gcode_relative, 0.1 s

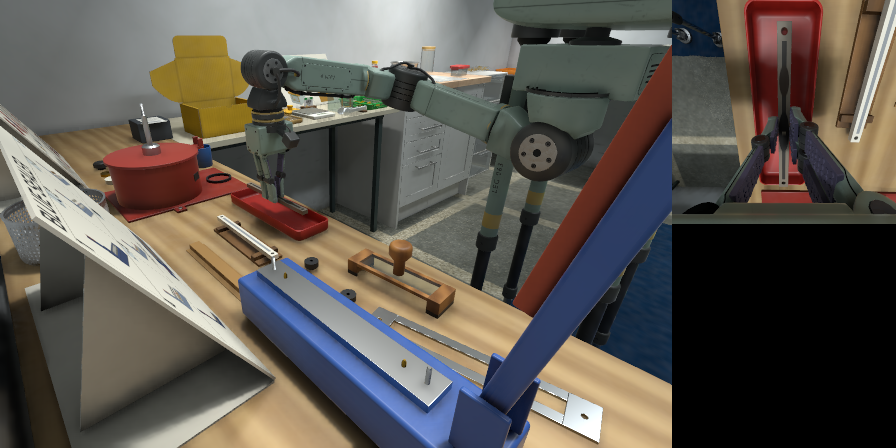R 604 -394 859, 0 0 -100, 100 6 0, 13. Base. Camera 979 268 1161, -57 -69 -46, -77 64 0

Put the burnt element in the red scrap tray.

G91 G1 X-0.6 Y-1.5 Z-5.5 A0.0 B0.0 C0.0 S9.3
